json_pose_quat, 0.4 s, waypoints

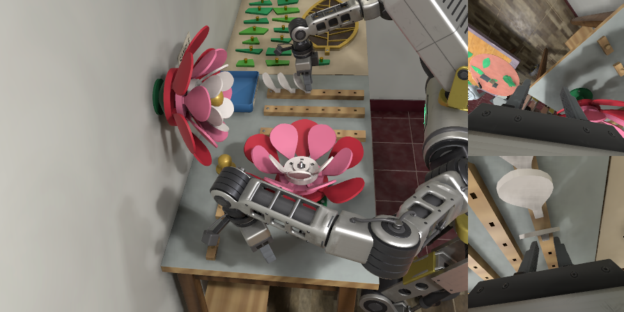R 463 -386 53, -15 -2 -99, 13 -99 0, 30. L 415 407 212, -19 -14 -97, 61 -79 0, 60. Base. Camera 209 1012 1086, 27 -67 -69, -95 -28 -10
{"right": {"position": [0.463, -0.386, 0.053], "rotation": [0.004, 0.995, 0.065, -0.076], "gripper": 0.030}, "left": {"position": [0.415, 0.407, 0.212], "rotation": [0.037, 0.939, 0.321, -0.115], "gripper": 0.060}, "base": [0.000, 0.000, 0.000]}

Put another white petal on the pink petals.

{"right": {"position": [0.462, -0.386, 0.035], "rotation": [0.001, 0.995, 0.069, -0.077]}, "left": {"position": [0.415, 0.407, 0.213]}}
